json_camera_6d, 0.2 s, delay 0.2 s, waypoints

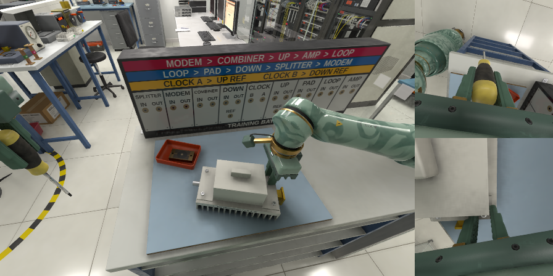R 183 113 487, 0 72 70, -4 -70 72, 20. L -327 29 297, 0 72 69, -16 -68 71, 29. Base. Head -7 44. Camera 492, 0 -72 -70
{"right": {"position": [0.183, 0.113, 0.487], "rotation": [-0.999, 0.029, -0.023, -0.037, -0.696, 0.717], "gripper": 0.020}, "left": {"position": [-0.327, 0.029, 0.297], "rotation": [-0.987, 0.112, -0.113, -0.159, -0.684, 0.712], "gripper": 0.029}, "base": [0.000, 0.000, 0.000], "head": [-0.124, 0.770]}

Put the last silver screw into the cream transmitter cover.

{"right": {"position": [0.183, 0.085, 0.460], "rotation": [-1.000, 0.017, -0.026, -0.030, -0.692, 0.722], "gripper": 0.020}, "left": {"position": [-0.327, 0.028, 0.297], "rotation": [-0.986, 0.117, -0.122, -0.169, -0.684, 0.710], "gripper": 0.000}, "base": [0.000, 0.001, 0.000], "head": [-0.124, 0.770]}
